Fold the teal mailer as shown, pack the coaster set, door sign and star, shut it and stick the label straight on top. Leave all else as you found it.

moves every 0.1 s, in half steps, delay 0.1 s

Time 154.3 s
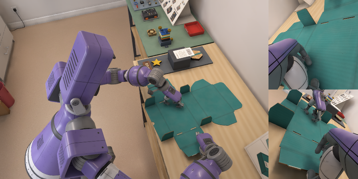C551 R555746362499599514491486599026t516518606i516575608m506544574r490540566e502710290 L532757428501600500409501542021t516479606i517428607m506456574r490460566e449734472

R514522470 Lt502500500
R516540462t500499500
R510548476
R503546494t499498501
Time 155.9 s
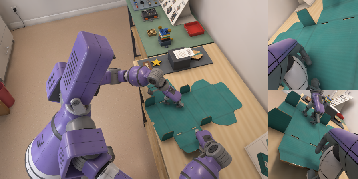C551 R554743364499599514491486599027t516518607i516575608m506544574r490540566e503709290 L532757428501600500409501542022t517479607i517428607m506456574r490460566e449734472

R480458556
R481460558 Lt500501501i499494503
R479464559i500497500e519484526
R478470557i501495500 Li499493503
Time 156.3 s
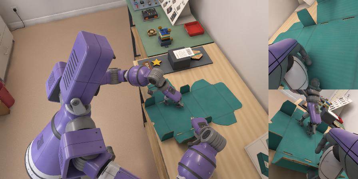C551 R551735374499599514491486599026t516518607i516575608m506544574r490540566e506707295 L532757428501600500409501542022t517479607i517428608m506456574r490460566e449734472

R479478554i501495500
R477488555t500503499i500499499
R477496560t501508498i501495497m500500497r500500497 Lt500501500
R480506556t502514497i501491496r500500497
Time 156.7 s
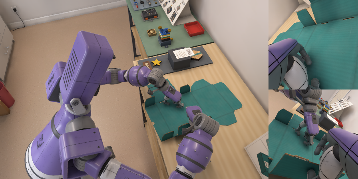C551 R545728387499599514490486599024t515518607i517570608m506544574r490541567e510705301 L532757428501600500409501542022t517479607i517427608m506456574r490460566e449734472

R486512546t503516496i502489496m500500497r500500497
R495510525i501492497m500500497r500500497
R500508509t502503499i499507504m500500502r500498503 Li499495502
Rt502502500m500499504r501498505 Lt499501500
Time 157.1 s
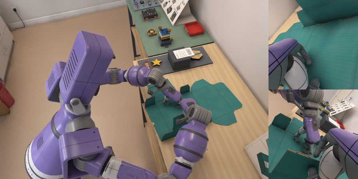C551 R542729397499599513490487599013t516524606i519560603m506544571r490542562e512706306 L532757428501600500409501542023t517479606i517427608m506456574r490460566e449734472

hold
R505506497r500500503
R506500494t501499500i499503500m500499501r500500502 L500504500
R511466483t501492501i499508500 L499468503i499496503
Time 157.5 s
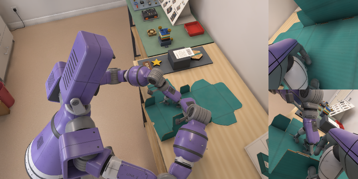C551 R541728397500599514490486599017t516525607i517569608m506544575r490540566e512706306 L532757428501600500409501542023t516479606i516426607m506456574r490460566e449734472

R517434473499504503500t500488504i498513506 L496432514501502502500i499498501
R513442473496518502500t499481511i498516514m500500499r500500499e500462484 L482428543498514496500t501497500i501505498m500500499r500500499
R507480483491532500500t498479515i499515516 L467456574495528496500t501493499i502510496m500500497r500500497
R503512494488538499500t500481511i500515510 L461476593493534495500t501488497i502513495
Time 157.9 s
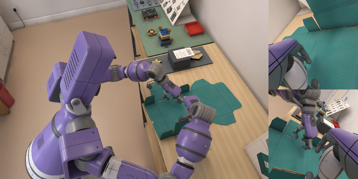C551 R544719393499599513496487599037t517512613i515583616m506543575r490540568e512700304 L530747432501600500411501546024t516479606i516425609m506456574r490460566e449730476

R502526504489538501500t502485504i501515502 L461486598492536493500m500500497r500500497
R501536511492530502500t500491500i501511499 L461490598494536492500t500506501i499494502m500500503r500500502
R499540519494520501500 L462492595494534494500m500500502
R497548529496516500500i500502499 L462498595494534494500m500500502
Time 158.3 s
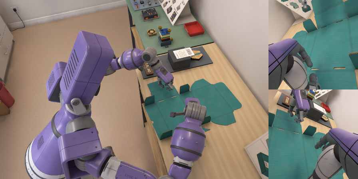C551 R544723393501600505521495598069t517489624i515604624m506543575r490540567e512700302 L522743452506600494426509567010t517470604i518435605m506456571r490460563e437726486

R496554536496516502500t499499500 L464508589494534494500m500500501
R496558539498516501500 L475530563497522495500
R496558539497516499500 L487546534
R496558539496514500500 L496536514501502502500
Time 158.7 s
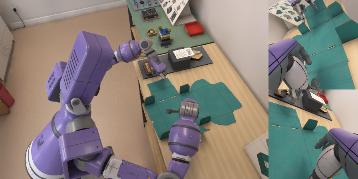C551 R544732398500600502532498595070t515488623i516602625m506543575r490540567e513704307 L516743468508599488441514580022t517479606i517427607m506456574r490460566e432724489

R496550536496514502500e505516531
R498532522e503508519 L500502500
R498512508
hold
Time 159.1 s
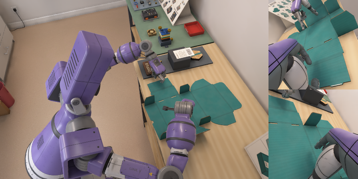C551 R543744406500600500542500591070t515488623i515601625m506543575r490540567e514707313 L515749471508599488443514581022t517479606i517427607m506456574r490460566e431726489

hold
hold
Rt500497499i500509497m500501504
Rt500489495i502516493m499512523r499502515
Rt500482490i504520489m497546540r497525541
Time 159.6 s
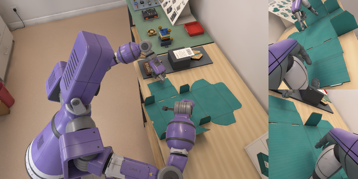C551 R543744406500600500541500591074t515486622i516606624m506544578r490540567e514707313 L515749471508599488443514581022t517479606i517427607m506456574r490460566e431726489

Rt499481487i505520486m498577529r496562545
Rt499487489i503512490m499573507r497586519
Rt499493493i502509491r500565496
Rt500497496
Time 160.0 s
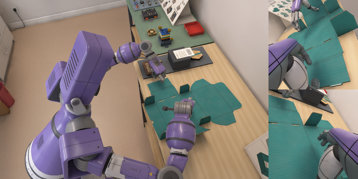C551 R543744406500600500541500591096t515465609i520626611m504623612r486613613e514707313 L515749471508599489443514581022t517479606i517427607m506456574r490460566e431726489

Rr501509495
R500502500t501502502i500494505m500497503r500498502 L500500500500498500500t500503500i500498500
R499510503500502500500t500508507i500488509m500491507r500491508 L501504502500486500500
R497520506t500512509i500492506m500488510r500488509 L501508506500474500500
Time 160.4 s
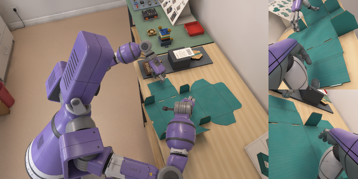C551 R543745406500600500542500591096t515465608i521626611m504628610r487628607e514707313 L515749471508599489441514580024t517480606i517426608m506456574r490460566e431726489

R493526508500502500500t500511508i500493505m500495504r500495504 L499510507500468500500t499501500e463502511
R495528507500502500500m500495503r500496503 L498510505500468500500t499500500
R497528504t500501501i500495502m500498500 L497512504500474500500
R499530503t500493496i500499501m500498502 L500512504499480498500
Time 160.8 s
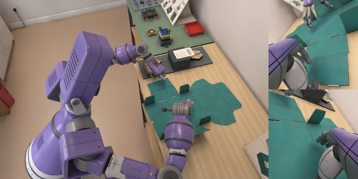C551 R542750408500600500543500590096t515477617i521617617m504619618r487619614e513710314 L515751472510599491425514565026t516482606i516425608m506456574r490460566e424726491

R498532501t500499499m500499501 L500514504499488498500
R498530501t500503501i500499500 L499518503500496500500
R500518500t500513505i500492503m500496501 L500520500
Rt501519507i500488504m500493503 L501520497
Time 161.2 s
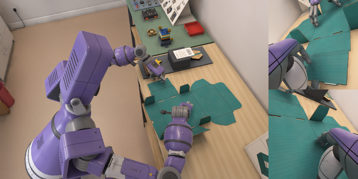C551 R542755408501600501543498590096t515476616i521615618m504617618r487617615e512713314 L514754473511599491421514559026t516481606i516425608m506456574r490460566e421728491

Rt500511504i500495502m500495502 L505514493
Rt500505502i500499500m500497502 L507506487
Rt500503501i500501499
Rt500502501i500502499m501499501 L505500493500500500500t501499500
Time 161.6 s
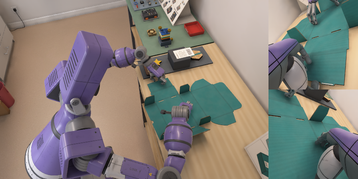C551 R542754409501600501543499590096t515479617i521611620m503616618r487617615e512713314 L515757472511599492421514559027t515483607i516425608m506456574r490460566e421729490

Rt501501501i500502500 L505496493
Rt501500500i500503500 L503492494t503498499
Rm501500501 L503486494
Rt501500500i500501499 L505480493t503497498
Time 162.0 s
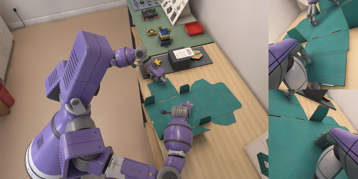C551 R542754409501600501543498590096t515478617i521614619m504616618r487617615e512713314 L515756472511599492421514560027t515483607i516425608m506456574r490460566e421729490

Ri500501499 L506474490
Rt501499500 L507472487t503496498
L508470482
L509470479
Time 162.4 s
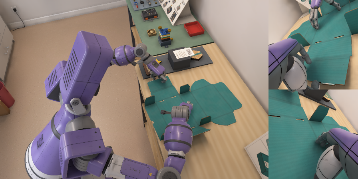C551 R542754408501600501543498590096t514478617i521615618m503616619r487617615e512713314 L515750471511599492421514560027t516482607i516425608m506456574r490460566e422727491

L511470474
L510476476
L502498504
L491524534
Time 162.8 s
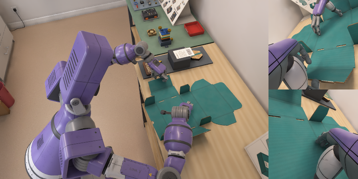C551 R542754408501600502543498590096t514477617i521615618m503616619r487617615e512713314 L517744467511599492421514560025t517480606i516425608m506456574r490460566e425725491

R499516498496500502500 L488540538t499500500
L493548524t498502501
L499546507
L503538501
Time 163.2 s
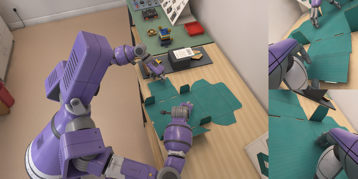C551 R542754408502600501543498590096t514477617i521615618m504616619r487617615e512713314 L515753473511599492421514559025t517481606i516425608m506456574r490460566e422727491

L503522494
L504506491
L504488491
L503474494
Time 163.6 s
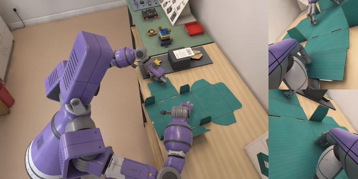C551 R542754408502600501543498590096t514477617i521615618m504616619r487617615e512713314 L515756472511599492421514559026t516481606i517425607m506456574r490460566e421729490

L503466494
L505462488
L508460482
L511458474
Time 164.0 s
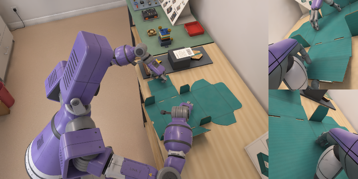C551 R542754408502600501543498590096t514477617i521615618m504616619r487617615e512713314 L516749470511599492421514559026t516482606i517425607m506456574r490460566e423727490

L515458465
L519460454
L520458448
L521456446t501499500
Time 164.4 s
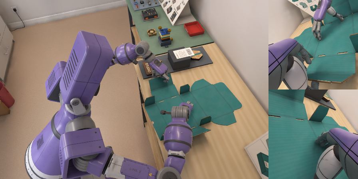C551 R542754408502600501543498590096t514477617i521615618m504616619r487617615e512713314 L519740461511599492421514559026t516482607i517425607m506456574r490460566e428725490

L522460443
L523464440i500503500
L518472440i500505500
L516480444t501500500
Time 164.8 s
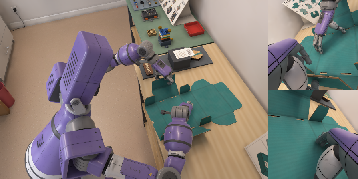C551 R542754408502600501543498590096t514477617i521615618m504616619r487617615e512713314 L523731449511599492421514559025t515482607i517427607m506456574r490460566e437723487

L517490443t501498500i500501500
L518494445t503492498i501504498m500500497r500500498
L513502464t504486497i502509496r500500497
Lt504484496i502512495m500500497r500500497
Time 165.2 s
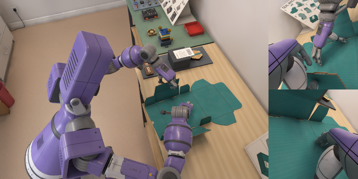C551 R542754408502600501543498590096t514477617i521615618m504616619r487617615e512713314 L526727438511599492421513560022t514480606i517432606m506454574r490460565e445722483

Li501507497m500500497r500500497
Lt503485496i500505500m500500497r500500497
Lt503498500i498491505m500502500r500501504
L503500505t503502500i498489505r500502505
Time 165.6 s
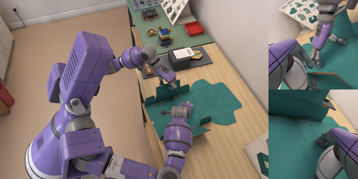C551 R542754408502600501543498590096t514477617i521615618m504616619r487617615e512713314 L526728437511599492421513560012t515474606i519441604m506453572r490459561e446722483

L495466521t502508501i498485503m500503501
L485438531498496501500t502508501m500503501r500499504
L464454496498484501500t501506500m500502502r500499501
L446496449500472500500t501503499m500501501r500499500
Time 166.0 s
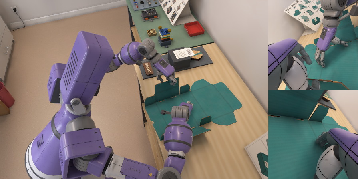C551 R542754408502600501543498590096t514477617i521615618m504616619r487617615e512713314 L524719441511599492420514558027t517482608i516425608m506457574r490460567e446719484

L438522426500466500500t499500499r500500498
L439532419500464500500t499498499m500499500r500500499
L448548423501458502500
L456562426498450501500
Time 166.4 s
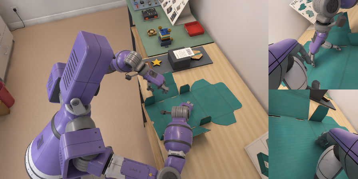C551 R542754408502600501543498590096t514477617i521615618m504616619r487617615e512713314 L511724425513599496408514536027t517483606i516424608m506457574r490460566e443722484

L465574435498446501500
L474578446498446501500
L483576464500460500500
L489568479500478500500
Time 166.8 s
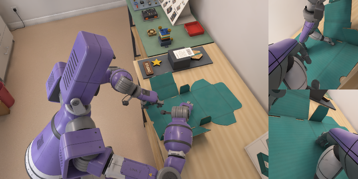C551 R542754408502600501543498590096t514477617i521615618m504616619r487617615e512713314 L503740412514599500401514499027t517482606i516424608m506456575r490460566e448733474

R497516499 L495542491500492500500e487516493
hold
L503502501
hold
